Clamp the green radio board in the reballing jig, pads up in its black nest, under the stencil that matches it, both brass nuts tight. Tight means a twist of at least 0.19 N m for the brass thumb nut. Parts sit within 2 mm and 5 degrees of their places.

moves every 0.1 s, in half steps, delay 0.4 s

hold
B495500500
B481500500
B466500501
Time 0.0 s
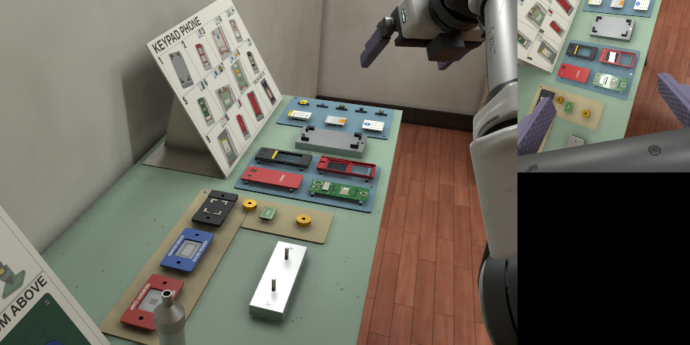C531 R550563433483573566598508517110e549564316

B457500501
B459500501
B472500500
hold
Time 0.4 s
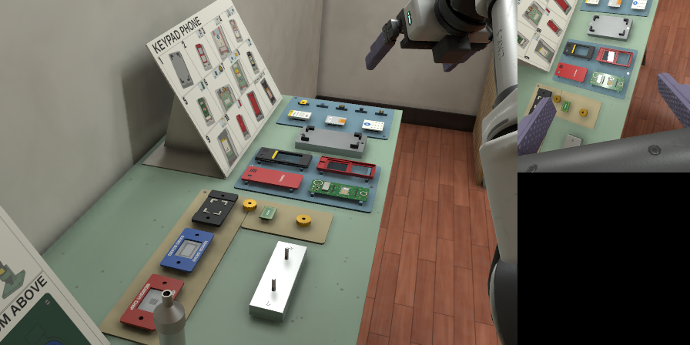C531 R556563431483573566598508517110e556564314

hold
hold
hold
hold
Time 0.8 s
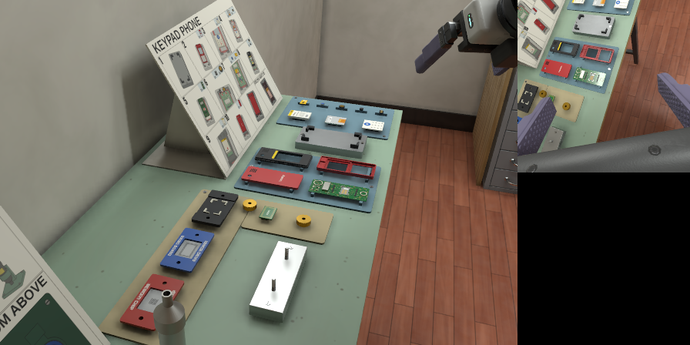C531 R568562427482573566598508518110e568564310

hold
R480508504500492500500
R460516505502482501500
R438526508504474499500
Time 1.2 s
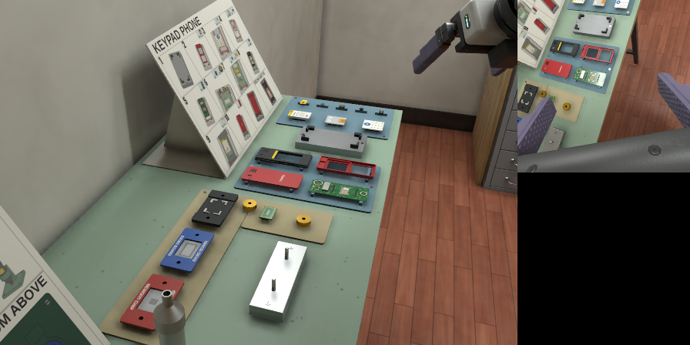C531 R567563427482573566598508517110e567564310

R423534509504468499500
R416536511504464501500
R414536511504462501500
R414536511506462502500
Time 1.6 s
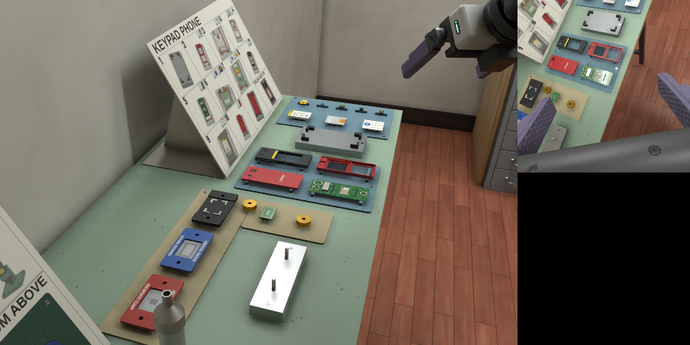C531 R558567428474572565595507531110e568563309

R415536509506462502500
R415534509506462502500
R415534509504462501500
R416536511504462499500
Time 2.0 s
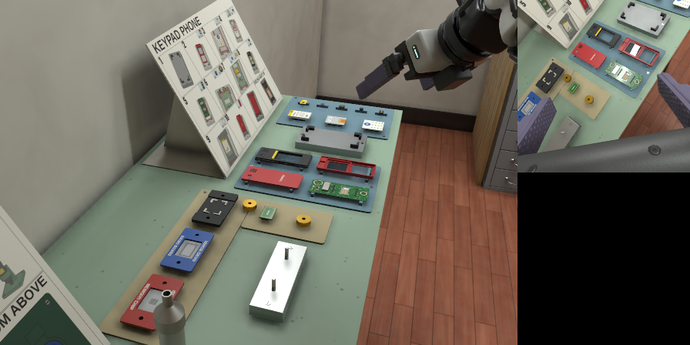C531 R542573430459570558585506552110e568559310

R416536509504462499500
R415536509506462502500
R415538509506462502500
R414546511504464501500
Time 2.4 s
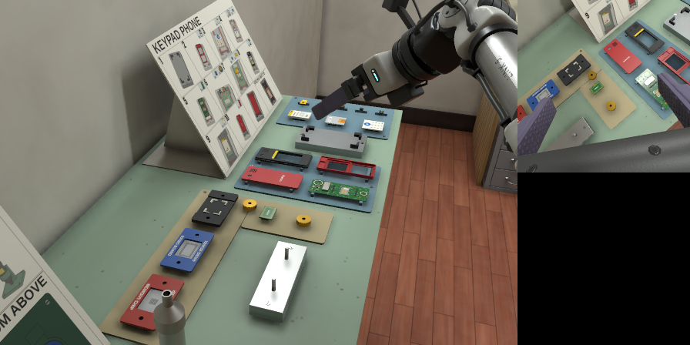C531 R525581432445569548569504572110e563555315

R415552509504466501500
R419558508504472501500
R423564507502478501500
R431568510502484501500
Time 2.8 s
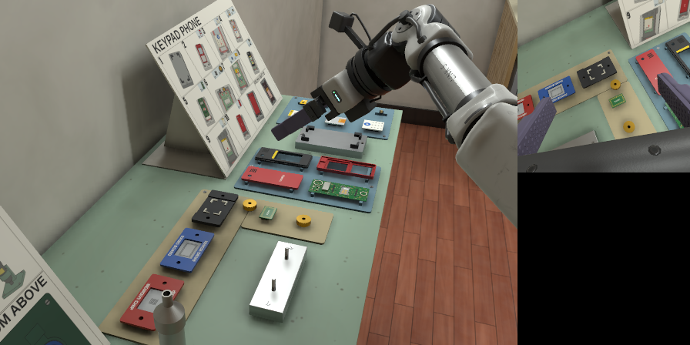C531 R507589434434567534548502588110e555555324

R437570510502488501500
R444572508
R451572508
R461560508
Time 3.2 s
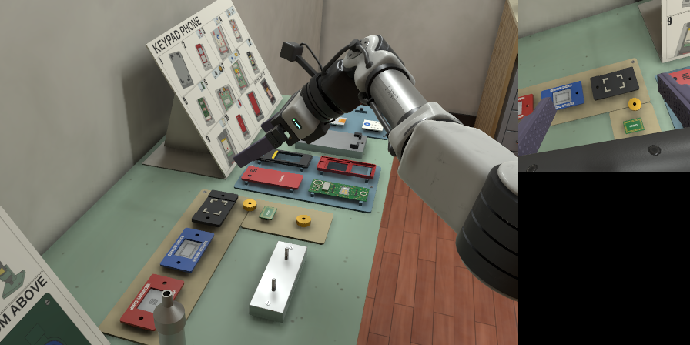C531 R491602436429567524533500595110e548561332

R473544505
R485522501
hold
hold
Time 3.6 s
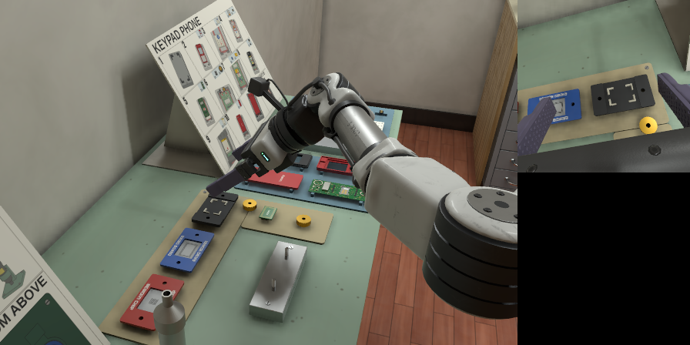C531 R481616438429566523530500595110e544570337

hold
R497516509
R494532517e490514516
R492546525e489520526
R492548525500502500500
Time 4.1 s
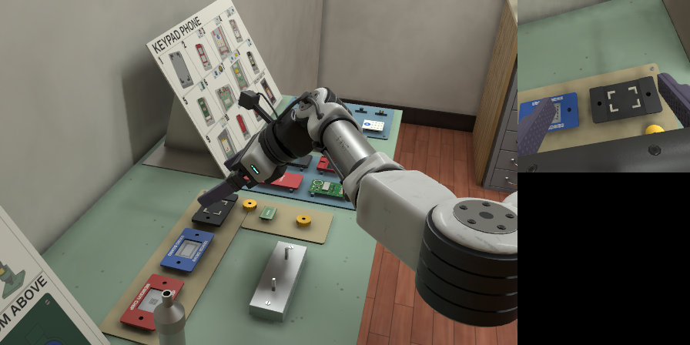C531 R479619438429566523530500595110e544572337

R493548521
R494534513
R498528506
R499522502
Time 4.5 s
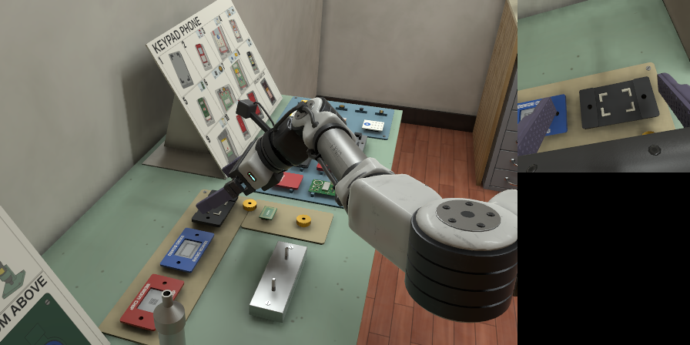C531 R478627442429566523531500595110e541577342

R500512500
hold
hold
hold
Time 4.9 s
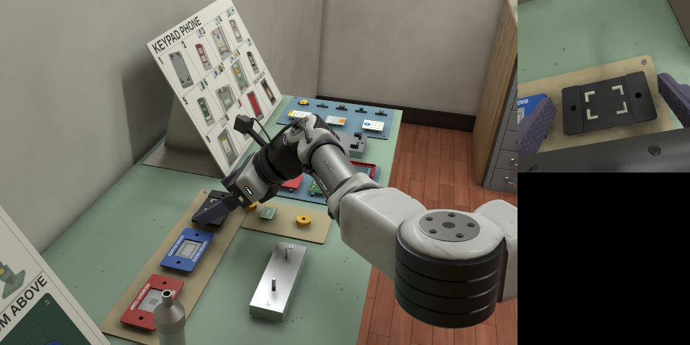C531 R477634444429566523531500595110e541580343

R501500498500500500474
hold
hold
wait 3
R500488500
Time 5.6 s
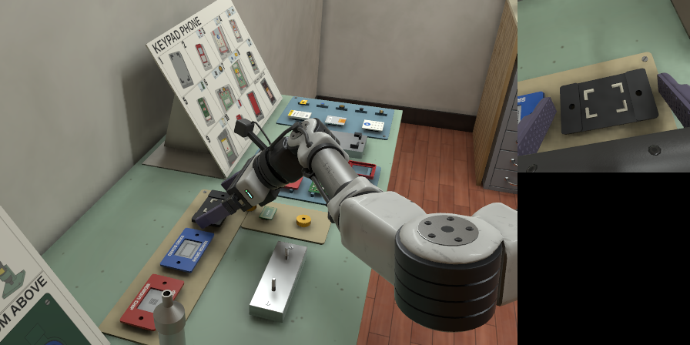C531 R477634444429566523531500595110e541581343

R501466498
R509454480
R523458451
R534474425e538476426
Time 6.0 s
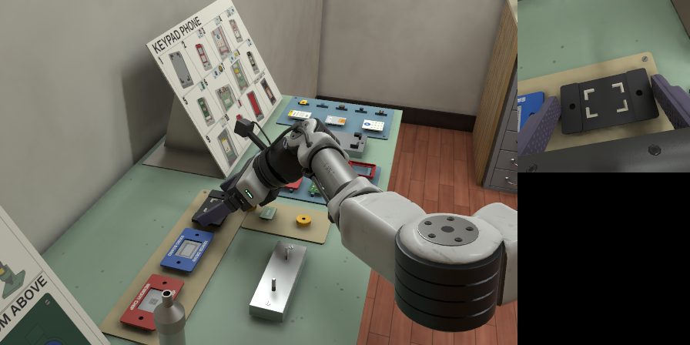C531 R477633444429566523531500595097e541581343

R539486410e552478416
R541494404e560484411
R544502403e569494410
R543496405e573484417
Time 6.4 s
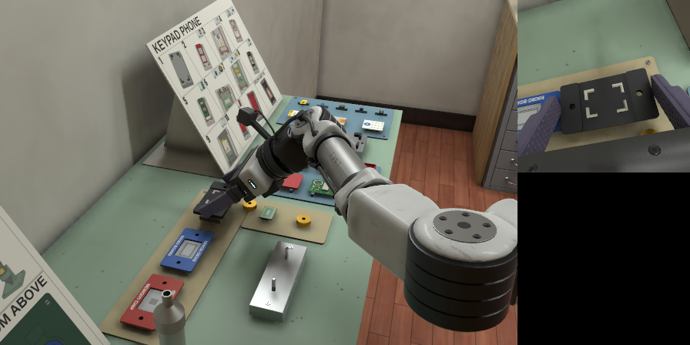C531 R480626437429566523531500595097e545576334

R545500406
R536498419
R527500440
R514500465
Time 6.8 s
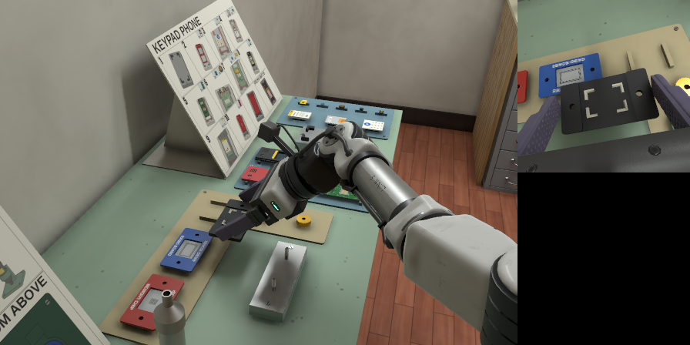C531 R489625418429566524531500595097e559573316

R505500485
hold
hold
hold
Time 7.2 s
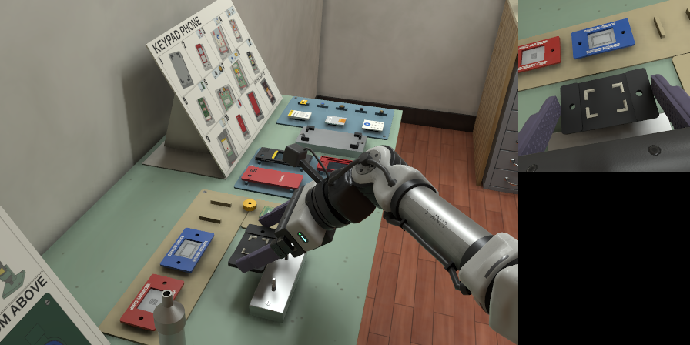C531 R496624403429566524531500595097e572572305

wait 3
R514498496
R529498491
R538500488
R537502490e525494483
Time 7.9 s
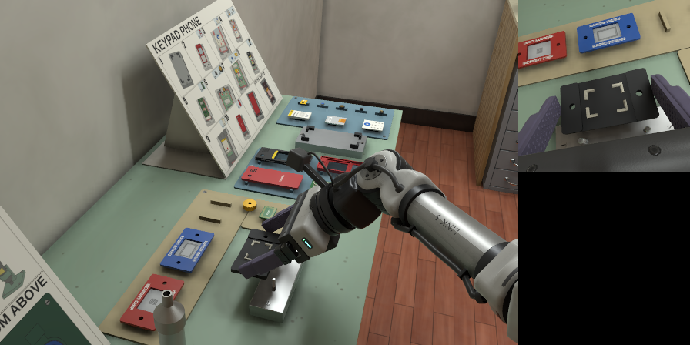C531 R496624402429566523531500595097e572571305

R526508492e515496493
R512512496e508504494
Re503508497
R500504500
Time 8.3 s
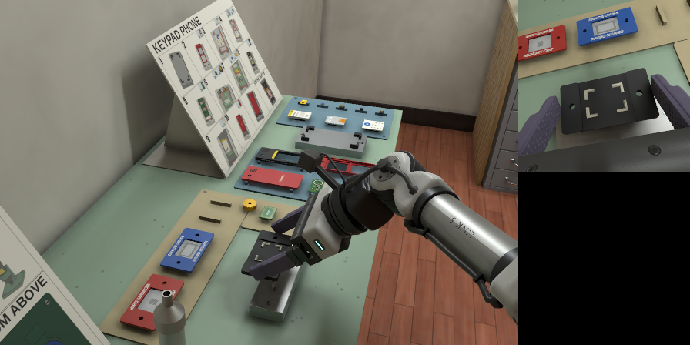C531 R503624400429566523531500595097e576572302

hold
hold
R500502500
R500506500
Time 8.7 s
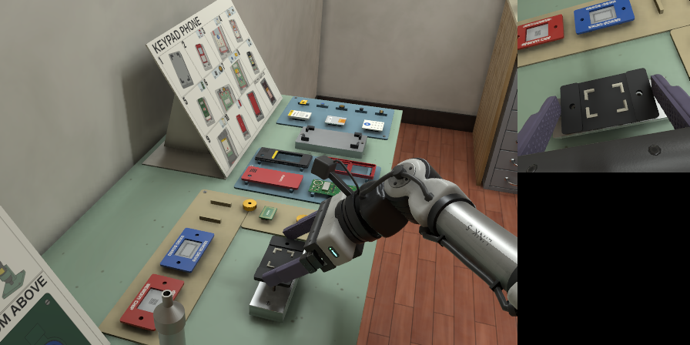C531 R505626399429566523531500595097e577572302

R500510500
R500512500
R500512500
R500510500
R500506500
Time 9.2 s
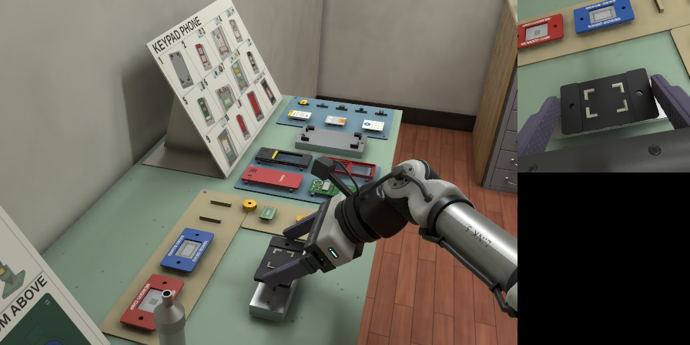C531 R505627399429566523531500595097e577573302

R500504500
hold
hold
hold
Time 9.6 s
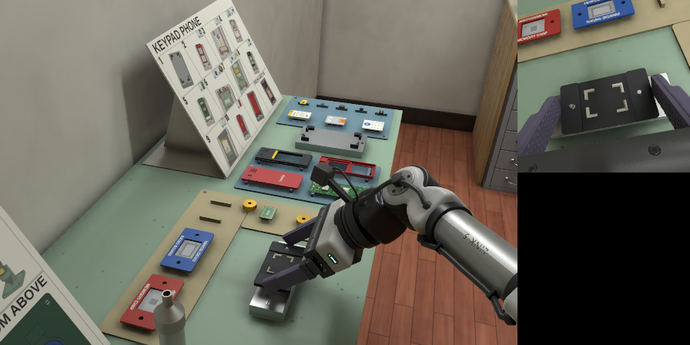C531 R505629399429566523531500595097e577575302

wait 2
R500502500
R500504500
R500506500
R500508500
R500510500
